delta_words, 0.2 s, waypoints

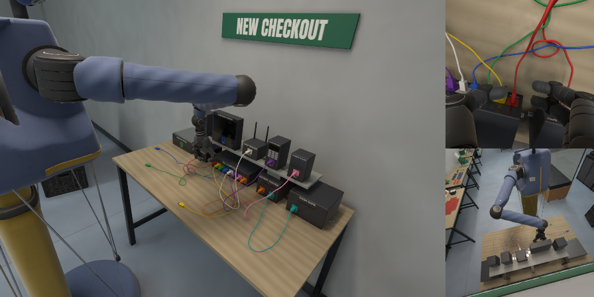R -60 707 1246, 18 98 6, -80 11 60, 41, tips 0 -33 159, 15 30 160, -15 31 160. Base. Camera 787, 3 45 89, 100 -6 0

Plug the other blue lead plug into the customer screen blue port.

R left 41 up 19 away 13 tipnear 2 ccw 7 tipleft 4 close 1t500501500i500500500m500501500 B500500500
